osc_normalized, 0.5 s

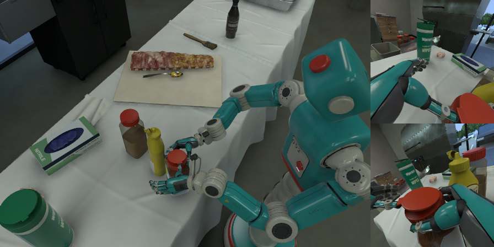R 439 -108 191, 59 76 -27, 79 -61 0, 59, tips 10 -5 81, 14 66 83, 3 62 83, -8 59 80, -18 69 67. L 487 -55 214, 29 -82 -50, -94 -34 0, 63, tips 11 19 75, 14 -80 75, 3 -81 76, -8 -81 74, -19 -79 60. Camera 536 344 949, -17 -60 -78, -97 26 1

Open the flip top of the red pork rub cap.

[0.001, 0.000, -0.003, 0.000, 0.000, 0.000, -0.43, -0.004, -0.175, 0.028, 0.000, 0.109, 0.001, -0.002, 0.055, 0.011, -0.001, 0.009, 0.000, 0.000, 0.000, 0.000, 0.000, -0.099, 0.099, 0.070, 0.011, 0.000, -1.00, -0.007, 0.001, 0.004, 0.000, 0.000, 0.000, 0.000, 0.000, 0.000, 0.000, 0.000, 0.000, 0.000, 0.000, 0.000]
